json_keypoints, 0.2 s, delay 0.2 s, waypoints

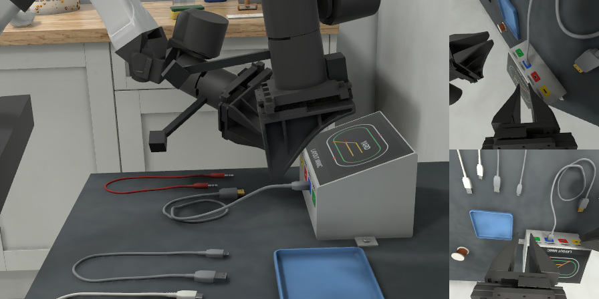R 505 -201 102, 15 -1 -99, 15 99 1, 23. L 533 -67 85, 67 -68 -30, 5 44 -89, 17. Camera 345 -876 361, 15 93 -32, 99 -17 -4
{"right": {"points": [487.7, -200.0, 220.9, 502.1, -222.5, 101.9, 508.8, -179.8, 102.5]}, "left": {"points": [452.8, 14.6, 121.0, 534.0, -58.9, 68.8, 532.1, -75.2, 101.7]}}

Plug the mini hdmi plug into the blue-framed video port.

{"right": {"points": [488.7, -200.0, 220.7, 502.7, -222.6, 101.7, 509.2, -179.9, 102.2]}, "left": {"points": [446.4, 30.4, 138.6, 527.7, -43.2, 86.4, 525.7, -59.5, 119.3]}}
